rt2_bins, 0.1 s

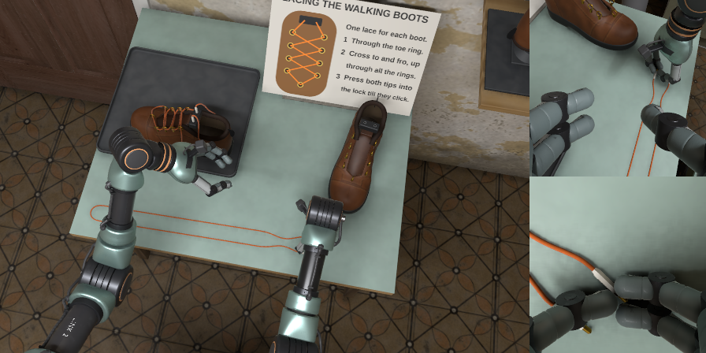R 632 -117 759, 0 0 -100, 86 -50 0, 0, tips 0 -9 129, 12 6 131, -12 6 130. L 635 121 1004, 33 -65 -68, -87 -49 4, 36, tips 0 27 146, 12 -26 147, -12 -26 147. Base. Camera 244 -122 2144, 34 13 -93, 37 -93 1

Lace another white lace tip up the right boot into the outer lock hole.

0 128 128 131 128 128 128 255 128 127 128 128 128 128 128 128 128 128 128 128 128 128 128 183 128 128 128 128 128 128 128 128 128 128 128 128
